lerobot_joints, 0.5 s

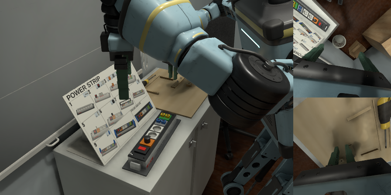R joints 69 89 -78 116 -103 66 -18, 326 -473 101, 0 0 -100, 73 -68 0, 20. L joints 123 40 -75 84 -80 115 -133, 509 263 459, 0 0 -100, 0 100 0, 110. Torso joints 473. Base. Camera 457 838 753, 1 -86 -51, -100 1 -2
{"right_j1.pos": 68.9, "right_j2.pos": 89.4, "right_j3.pos": -77.8, "right_j4.pos": 116.0, "right_j5.pos": -102.7, "right_j6.pos": 66.4, "right_j7.pos": -17.8, "right_grip.pos": 18, "left_j1.pos": 122.7, "left_j2.pos": 40.4, "left_j3.pos": -75.3, "left_j4.pos": 83.8, "left_j5.pos": -80.2, "left_j6.pos": 115.0, "left_j7.pos": -132.9, "left_grip.pos": 100, "t1.pos": 472.9, "forward.pos": 0.0, "left.pos": 0.0, "turn_left.pos": 0.0}

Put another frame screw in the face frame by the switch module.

{"right_j1.pos": 64.4, "right_j2.pos": 96.9, "right_j3.pos": -80.2, "right_j4.pos": 105.6, "right_j5.pos": -94.7, "right_j6.pos": 57.2, "right_j7.pos": -38.7, "right_grip.pos": 18, "left_j1.pos": 122.7, "left_j2.pos": 40.4, "left_j3.pos": -75.3, "left_j4.pos": 83.7, "left_j5.pos": -80.2, "left_j6.pos": 115.0, "left_j7.pos": -132.9, "left_grip.pos": 100, "t1.pos": 472.8, "forward.pos": -0.1, "left.pos": 0.0, "turn_left.pos": 0.0}
